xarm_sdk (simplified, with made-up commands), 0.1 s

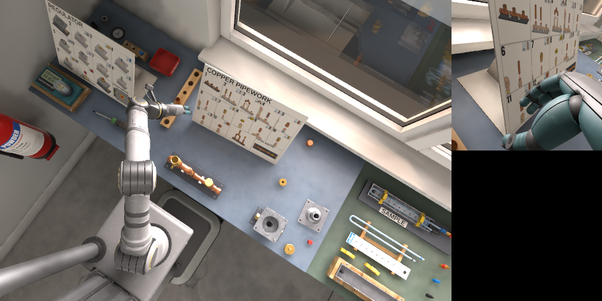R 542 212 134, 35 14 -93, 40 -92 1, 39, tips 13 13 105, 18 65 105, 4 65 106. Base. Camera 316 -131 1176, 17 9 -98, 55 -84 2
arm.set_servo_cartesian([542.5, 212.3, 133.9, 179.3, -22.1, 23.6])
arm.set_gripper_position(416)
arm.move_thumb(12.9, 13.1, 104.8)
arm.move_index(18.0, 65.2, 105.3)
arm.move_middle(3.5, 65.1, 105.6)
base.move(0.0, 0.0, 0.0)

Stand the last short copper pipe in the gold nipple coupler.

arm.set_servo_cartesian([565.9, 252.7, 92.0, 179.6, -24.6, 30.8])
arm.set_gripper_position(423)
arm.move_thumb(13.0, 13.7, 104.8)
arm.move_index(18.0, 64.9, 105.2)
arm.move_middle(3.5, 65.0, 105.6)
